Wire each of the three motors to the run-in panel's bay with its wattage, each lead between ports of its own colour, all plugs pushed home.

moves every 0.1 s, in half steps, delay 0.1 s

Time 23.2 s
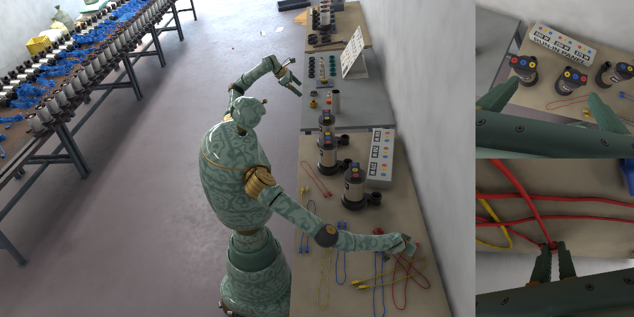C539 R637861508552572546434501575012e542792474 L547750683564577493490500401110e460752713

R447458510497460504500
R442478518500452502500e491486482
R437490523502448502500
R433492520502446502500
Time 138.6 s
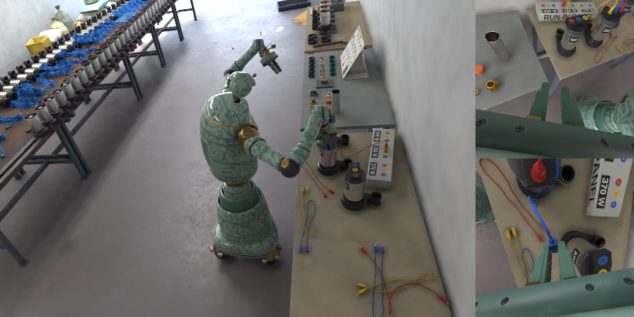C539 R570799616519598504598481496012e518781566 L525772790550572452431500427019e443781825

R504480509506506501500
R511460518514512501500e511480508
R521438528520518500500e516466513
R528420536527524499500e524458523
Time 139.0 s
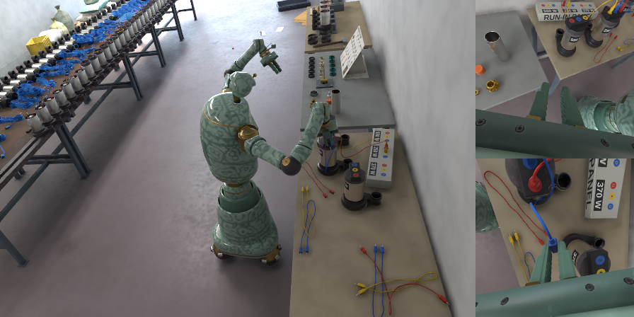C539 R572793619519598510598482488012e520779567 L525772790550572452431500427019e443781825

R533404543533528498500
R538392548535530496500
R540388548536530494500
R542390548536532491500
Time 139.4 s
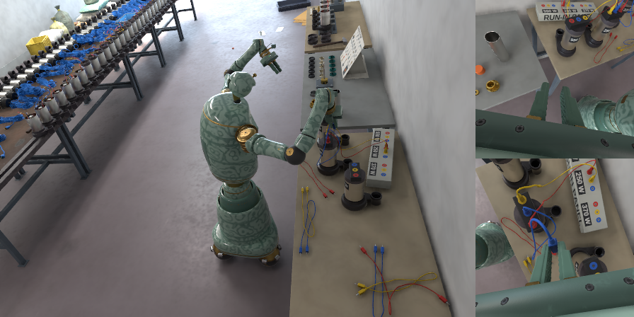C539 R580772628524593528592487464012e526769573 L525772790550572452431500427019e443781825

R542388547535532486500
R542384547535530484500
R544384547534530484500
R545386545532530482500e525466553
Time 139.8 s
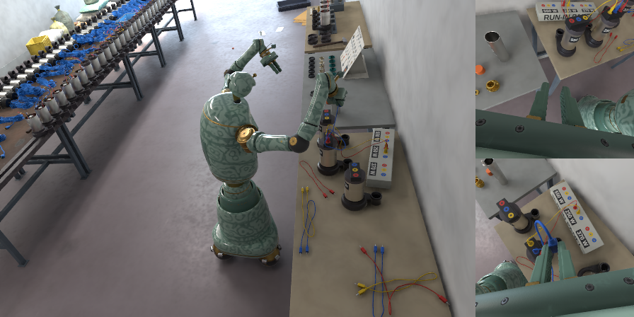C539 R590745639542579545579493439012e533758585 L525772790550572452431500427019e443781825

R545384543533530478500e526470558
R545386543531530475500
R545384541529530475500
R545382541527532473500
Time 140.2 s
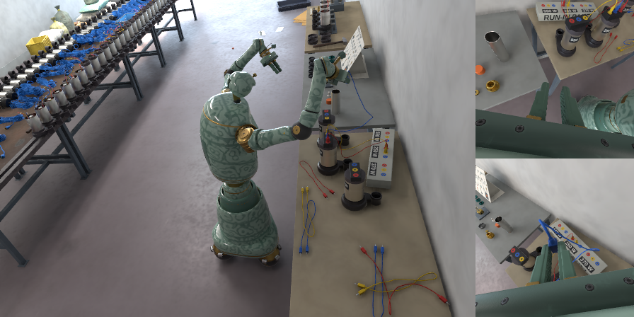C539 R600720649563560549563497422012e537749598 L525772790550572452431500427019e443781825

R546382539524530470500
R544384537522530468500
R539396532518526469500
R534410527513522472500
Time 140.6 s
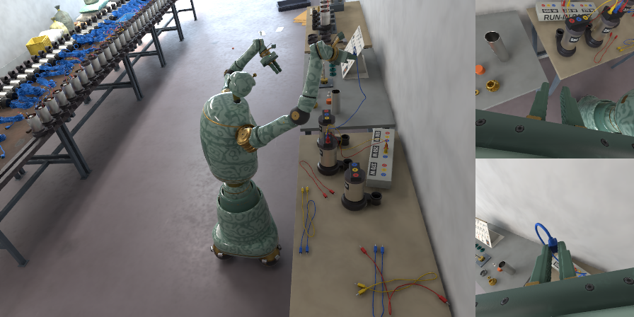C539 R608699656581541543547500412012e537741609 L525772790550572452431500427019e443781825

R525432519510518479500
R516454513507512485500
R509474506504506491500
hold
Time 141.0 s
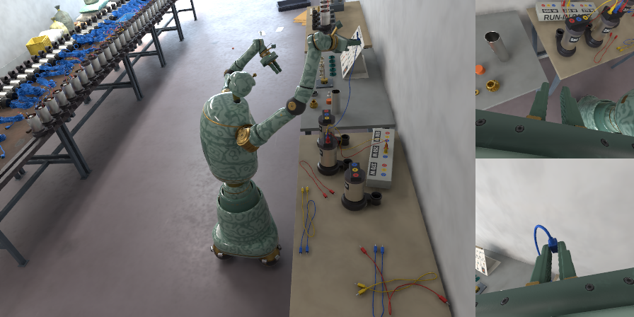C539 R613685661590526536537500407012e534734620 L525772790550572452431500427019e443781825

hold
hold
hold
hold
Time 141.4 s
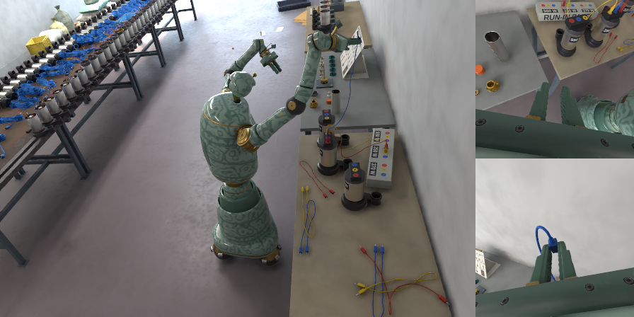C539 R613685660590526536537500407012e534734620 L525772790550572452431500427019e443781825

hold
hold
hold
hold
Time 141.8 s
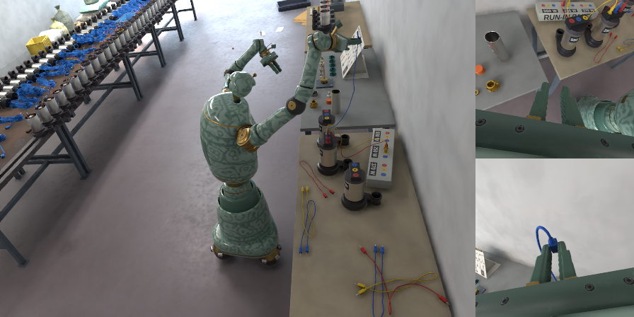C539 R613685660590526536537500407012e534734620 L525772790550572452431500427019e443781825

hold
hold
hold
hold
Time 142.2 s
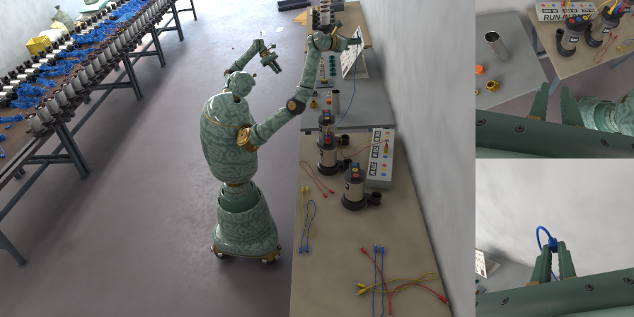C539 R613685660590526536537500407012e534734620 L525772790550572452431500427019e443781825

hold
hold
hold
R505520497500500502500
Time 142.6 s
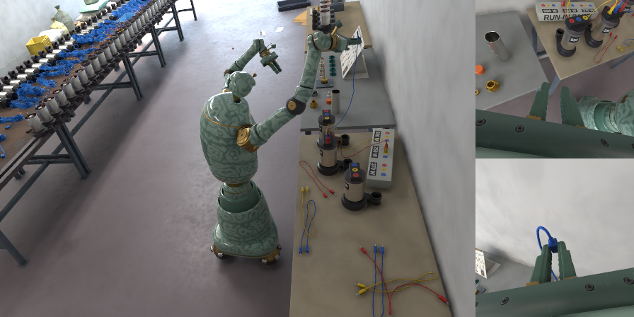C539 R613685660590526536537500407012e534734620 L525772790550572452431500427019e443781825

R511544496
R518572491499496504500
R522590490497494507500
R525606488497494507500
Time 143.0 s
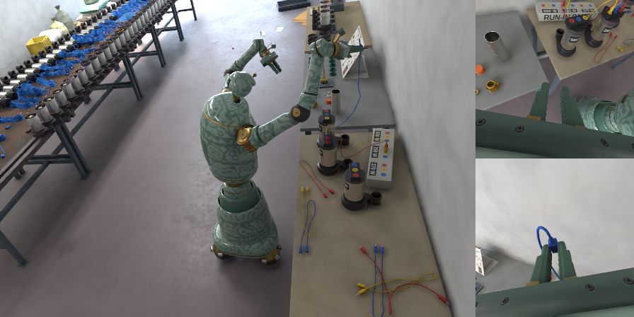C539 R616697659589528537538500408012e538741615 L525772790550572452431500427019e443781825

R525616488497494507500e518574444
R527622487496494509500
R529622487496492509500
R527620489496492509500
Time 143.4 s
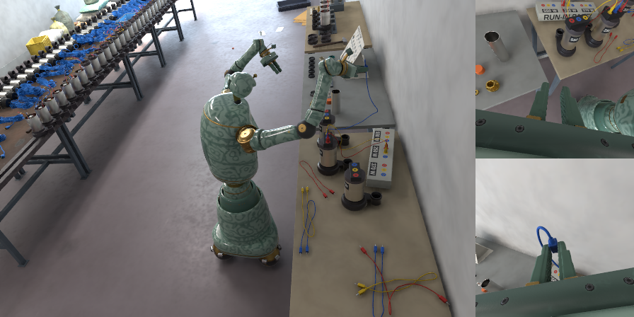C539 R622722657585534539542500409012e543757603 L525772790550572452431500427019e444781825

R527622487496494509500
R527622487497494507500
R527620487497494507500
R527622487495494507500
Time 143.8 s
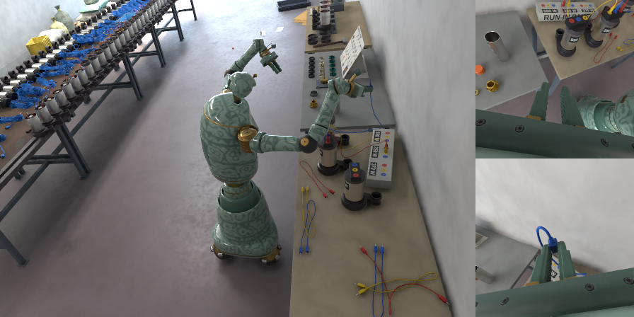C539 R628749654581540542546500411012e543773596 L525772790550572452431500427019e444781825

R527622487495494507500
R527620487495494507500
R527618487496494509500
R527620487496494509500
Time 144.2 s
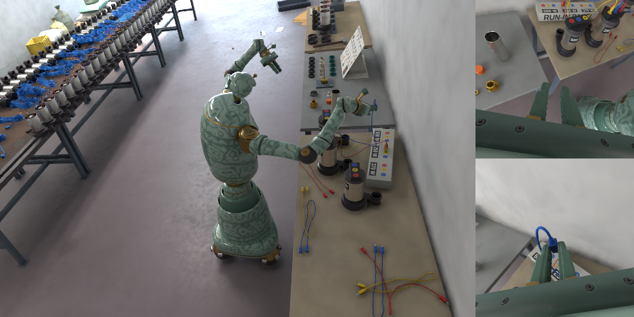C539 R635775651577546544550500414012e541785591 L525772790550572452431500427019e444781825

R527622487495494507500
R527622487495494507500
R527620487495494507500e496534511
R527620487495494507500
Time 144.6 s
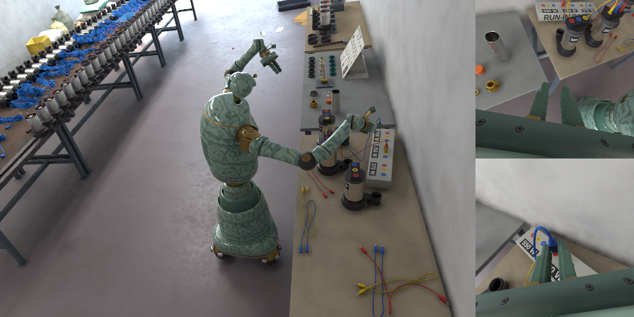C539 R641802648571553546554500416012e540795592 L525772790550572452431500427019e444781825

R527616487495494505500
R524608492497496506500
R521594498497498504500
R515576505
